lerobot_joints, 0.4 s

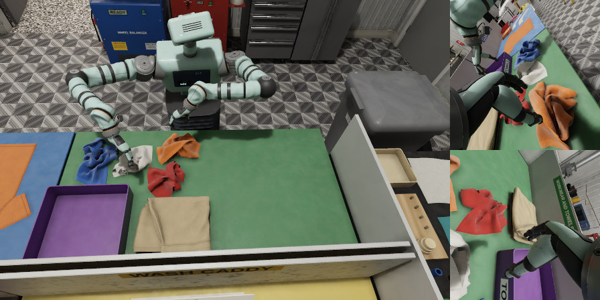R joints 80 90 -55 106 110 -66 8, 571 -315 982, 18 -18 -97, 72 70 0, 75, tips 13 -4 105, 17 83 106, 3 83 105. L joints 113 45 -77 120 101 -61 52, 390 -75 971, 0 0 -100, -32 95 0, 60, tips 12 -3 105, 18 -75 105, 3 -75 105. Torso joints 162. Base. Camera 1246 -20 1953, -57 11 -81, 13 99 5
{"right_j1.pos": 80.2, "right_j2.pos": 90.1, "right_j3.pos": -54.9, "right_j4.pos": 106.0, "right_j5.pos": 109.9, "right_j6.pos": -65.7, "right_j7.pos": 8.0, "right_grip.pos": 93, "right_thumb_x.pos": 13.2, "right_thumb_y.pos": -4.0, "right_thumb_z.pos": 104.7, "right_index_x.pos": 17.5, "right_index_y.pos": 83.4, "right_index_z.pos": 105.9, "right_middle_x.pos": 3.2, "right_middle_y.pos": 83.0, "right_middle_z.pos": 105.4, "left_j1.pos": 113.3, "left_j2.pos": 45.3, "left_j3.pos": -76.5, "left_j4.pos": 120.5, "left_j5.pos": 100.8, "left_j6.pos": -61.3, "left_j7.pos": 52.0, "left_grip.pos": 74, "left_thumb_x.pos": 12.2, "left_thumb_y.pos": -3.0, "left_thumb_z.pos": 104.9, "left_index_x.pos": 18.1, "left_index_y.pos": -75.4, "left_index_z.pos": 105.2, "left_middle_x.pos": 3.3, "left_middle_y.pos": -75.3, "left_middle_z.pos": 105.3, "t1.pos": 161.5, "forward.pos": 0.0, "left.pos": 0.0, "turn_left.pos": 0.0}

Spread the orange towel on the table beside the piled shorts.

{"right_j1.pos": 81.0, "right_j2.pos": 88.9, "right_j3.pos": -55.2, "right_j4.pos": 105.6, "right_j5.pos": 109.3, "right_j6.pos": -66.7, "right_j7.pos": 9.2, "right_grip.pos": 93, "right_thumb_x.pos": 13.2, "right_thumb_y.pos": -4.0, "right_thumb_z.pos": 104.7, "right_index_x.pos": 17.5, "right_index_y.pos": 83.3, "right_index_z.pos": 105.9, "right_middle_x.pos": 3.2, "right_middle_y.pos": 83.2, "right_middle_z.pos": 105.4, "left_j1.pos": 112.5, "left_j2.pos": 46.3, "left_j3.pos": -76.3, "left_j4.pos": 120.7, "left_j5.pos": 101.0, "left_j6.pos": -60.9, "left_j7.pos": 50.9, "left_grip.pos": 75, "left_thumb_x.pos": 12.3, "left_thumb_y.pos": -2.7, "left_thumb_z.pos": 104.9, "left_index_x.pos": 18.0, "left_index_y.pos": -74.7, "left_index_z.pos": 105.1, "left_middle_x.pos": 3.3, "left_middle_y.pos": -75.5, "left_middle_z.pos": 105.3, "t1.pos": 161.5, "forward.pos": -26.6, "left.pos": -54.5, "turn_left.pos": -4.1}
